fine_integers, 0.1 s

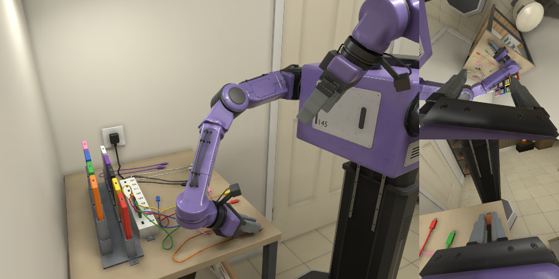R 399 -33 803, -85 6 -53, 8 100 -1, 15. L 347 98 1158, 17 -48 -86, 94 34 0, 94. Base. Camera 835 520 1343, -45 -81 -37, -87 50 -3
39922,-3346,80348,-945,-21258,-337,1487,34735,9805,115792,15353,21913,-4177,9400,0,0,0

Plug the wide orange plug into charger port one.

39728,-3315,79944,-923,-21323,-314,0,34837,9841,115791,15351,21917,-4191,9400,-3,1,5
